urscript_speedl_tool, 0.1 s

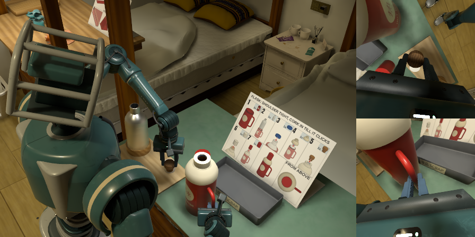R 119 1047 798, 4 50 86, 100 0 -4, 12. L -38 1009 976, 0 100 -1, -99 0 15, 39. Base. Camera 1156, 0 63 78, 100 0 0

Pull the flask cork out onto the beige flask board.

speedl(in_tool([0.000, 0.000, 0.000, 0.00, 0.00, 0.00]), a=5) # right
rq_move(255) # right
speedl(in_tool([-0.077, 0.015, 0.206, -0.01, 0.01, -0.18]), a=5) # left
rq_move(186) # left
set_base([0.000, 0.000, 0.00])
